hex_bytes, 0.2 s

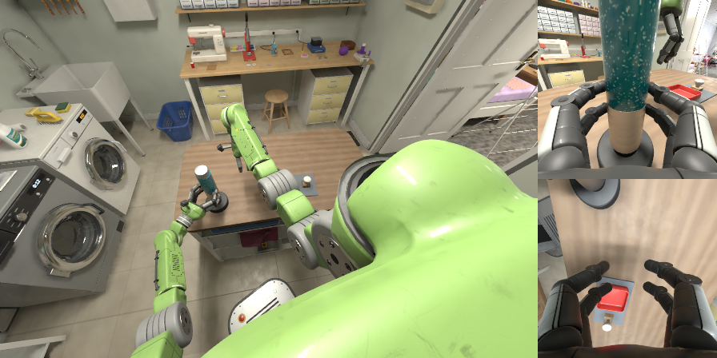R -119 637 542, 0 100 0, -28 0 96, 47, tips 18 -32 147, 18 32 146, -18 32 146, -18 -32 146. L -260 680 426, 45 1 89, 89 0 -45, 51, tips 18 32 146, 18 -34 146, -18 -35 146, -18 32 146. Base. Head -34 54. Camera 815, 0 81 58, 100 0 0

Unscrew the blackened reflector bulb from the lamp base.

83D7E480C8088007E49FE8008008008008008008008008008008008009718057F8800800800B70800800800800800800800800800800800800800800800800800
